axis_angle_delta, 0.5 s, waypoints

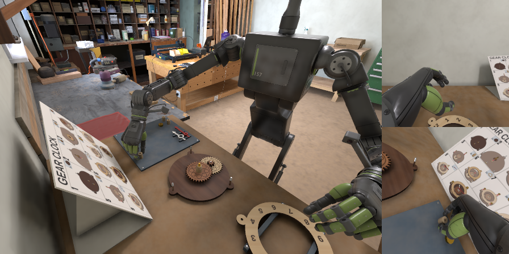R 615 -253 880, -1 1 -100, 89 45 0, 11, tips 15 29 124, 15 66 125, 6 43 74, -10 40 66, -21 39 60. L 564 308 1022, 60 -55 -58, -78 -24 -58, 45, tips 15 -17 124, 24 -77 125, 7 -77 125, -10 -40 66, -21 -39 60. Base. Camera 886 252 1362, -63 -55 -54, -67 75 2

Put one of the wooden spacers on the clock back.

right position: 0.0 0.0 0.0; gripper: 0.3; thumb: -0.1 0.5 0.0; index: 0.0 -0.7 0.0; middle: 0.0 0.0 0.0; ring: 0.0 0.0 0.0; little: 0.0 0.0 0.0
left position: 0.0 0.0 0.0; gripper: 4.4; thumb: 0.0 0.0 0.0; index: 0.0 0.1 0.0; middle: 0.0 0.0 0.0; ring: 0.0 0.0 0.0; little: 0.0 0.0 0.1
base: 0.0 0.0 0.0
